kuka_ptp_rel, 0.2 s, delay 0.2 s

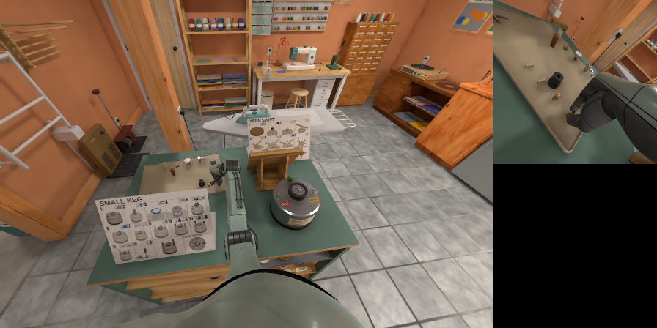R joints -30 31 72 19 -67 -30, 637 415 30, 3 4 -100, 53 85 5, 0, tips 19 43 149, 22 69 150, 8 53 78, -13 51 69. Torso joints 634. Base. Head 21 45. Camera 106 29 817, 66 25 -71, 36 -93 0

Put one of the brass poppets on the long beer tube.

PTP_REL {A1 0.10, A2 0.53, A3 5.02, A4 -1.14, A5 -4.99, A6 2.68}
GRIP(0.4)
